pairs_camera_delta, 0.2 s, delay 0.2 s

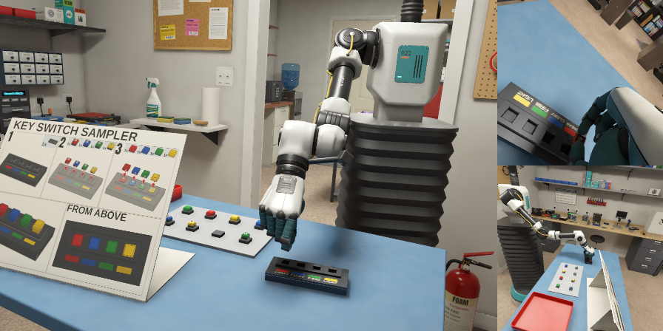R 75 159 748, -4 97 24, -30 22 -93, 3, tips 18 33 107, 18 58 108, 6 45 63, -10 43 56, -22 42 51. Base. Camera 1234, 4 -97 -23

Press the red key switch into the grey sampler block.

position x=+0 y=+8 z=+4 rotation rx=-0.1 ry=+0.0 rz=+0.0 grip=-3 thumb thumb_x=+0 thumb_y=+4 thumb_z=-3 index index_x=+1 index_y=-6 index_z=-4 middle middle_x=+0 middle_y=+0 middle_z=+1 ring ring_x=+0 ring_y=+0 ring_z=+0 little little_x=+0 little_y=+0 little_z=+0
